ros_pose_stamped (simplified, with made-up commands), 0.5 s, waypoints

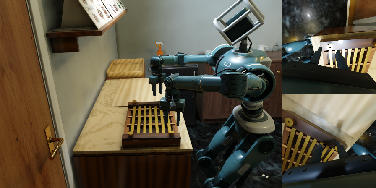R 467 -167 122, 0 0 -100, -72 -69 0, 44. L 413 232 133, 0 0 -100, 95 -30 0, 44. Base. Camera 511 1215 708, 4 -92 -39, -100 -3 -4
right_pose: {position: {x: 0.4673, y: -0.1666, z: 0.1219}, orientation: {x: -0.919, y: 0.394, z: -0.001, w: 0.002}}
right_gripper: {position: 0.0440}
left_pose: {position: {x: 0.4126, y: 0.2316, z: 0.1333}, orientation: {x: 0.807, y: 0.591, z: 0.000, w: 0.002}}
left_gripper: {position: 0.0444}
base: {forward: 0.0000, left: 0.0000, turn_left: 0.000}

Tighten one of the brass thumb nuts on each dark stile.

right_pose: {position: {x: 0.4344, y: -0.1569, z: 0.1212}, orientation: {x: -0.995, y: -0.096, z: 0.001, w: -0.002}}
left_pose: {position: {x: 0.4127, y: 0.2278, z: 0.1070}, orientation: {x: 0.680, y: 0.733, z: 0.000, w: 0.001}}
